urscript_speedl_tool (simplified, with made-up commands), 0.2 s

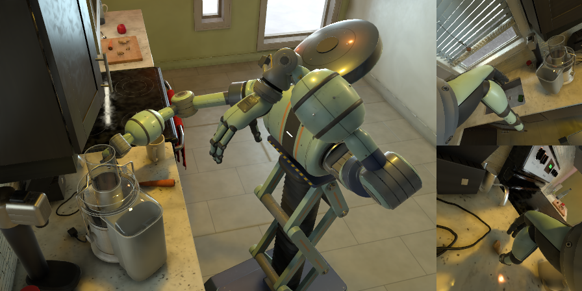R -411 1098 1152, 6 100 4, -67 1 75, 52, tips 15 13 124, 21 80 126, 4 80 125, -12 81 122. L 49 578 691, 0 100 0, 89 0 46, 96, tips 15 12 123, 21 -106 124, 4 -106 125, -13 -107 122. Camera 2025, 1 64 77, 100 -1 0

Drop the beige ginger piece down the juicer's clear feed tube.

right: speedl(in_tool([0.027, -0.001, 0.043, 0.00, 0.00, 0.00]), a=5)
right: rq_move(129)
right: set_thumb([-0.001, 0.027, 0.000])
right: set_index([0.000, -0.016, 0.000])
right: set_middle([0.000, -0.011, 0.000])
right: set_ring([0.000, 0.000, 0.000])
left: speedl(in_tool([0.000, 0.000, 0.000, 0.00, 0.00, 0.00]), a=5)
left: rq_move(0)
left: set_thumb([0.000, 0.000, 0.000])
left: set_index([0.000, 0.000, 0.000])
left: set_middle([0.000, 0.000, 0.000])
left: set_ring([0.000, 0.000, 0.000])
